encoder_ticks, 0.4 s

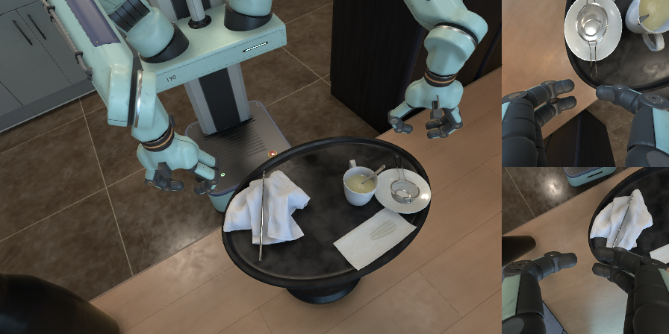R joints -3 48 -2 68 -41 83 -82, 696 -227 925, -8 3 -100, 36 93 0, 25, tips 0 -25 159, 15 23 160, -15 23 160. L joints 7 58 -6 58 -40 74 35, 736 369 820, -3 4 -100, -55 -84 -2, 32, tips 0 28 159, 15 -26 161, -15 -26 160. Torso joints 480. Camera 1149 -163 1486, -61 11 -78, 37 92 -16
2008,2599,2028,2827,1577,2988,1111,25,0,-25,159,15,23,160,-15,23,160,2132,2710,1981,2713,1594,2886,2449,32,0,28,159,15,-26,161,-15,-26,160,480

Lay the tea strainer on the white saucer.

done
